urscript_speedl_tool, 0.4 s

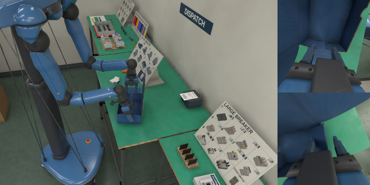R -9 1007 1004, 35 94 0, -4 1 -100, 63. L -18 985 1236, 1 100 -9, -100 1 4, 57. Base. Camera 1076, 2 63 78, 100 -4 0

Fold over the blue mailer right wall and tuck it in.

speedl(in_tool([-0.003, 0.009, 0.009, 0.00, 0.02, 0.00]), a=5) # right
rq_move(87) # right
speedl(in_tool([0.000, 0.000, 0.000, 0.00, 0.00, 0.00]), a=5) # left
rq_move(96) # left
set_base([0.000, 0.000, 0.002])
